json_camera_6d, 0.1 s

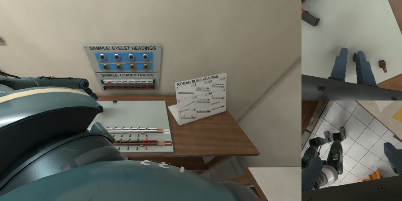R 405 167 2, 0 74 68, 77 43 -47, 110. L -387 60 699, 1 73 68, -70 -48 52, 17. Base. Head 40 43. Camera 614, 0 -73 -68
{"right": {"position": [0.405, 0.167, 0.002], "rotation": [0.642, -0.521, 0.563, 0.767, 0.434, -0.473], "gripper": 0.110}, "left": {"position": [-0.387, 0.060, 0.699], "rotation": [-0.712, 0.480, -0.512, -0.702, -0.482, 0.525], "gripper": 0.017}, "base": [0.000, 0.000, 0.000], "head": [0.697, 0.749]}

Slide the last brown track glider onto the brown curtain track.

{"right": {"position": [0.405, 0.167, 0.002], "rotation": [0.642, -0.521, 0.563, 0.767, 0.434, -0.473], "gripper": 0.110}, "left": {"position": [-0.402, 0.033, 0.729], "rotation": [-0.495, 0.597, -0.631, -0.869, -0.336, 0.364], "gripper": 0.017}, "base": [0.000, 0.000, 0.000], "head": [0.695, 0.748]}
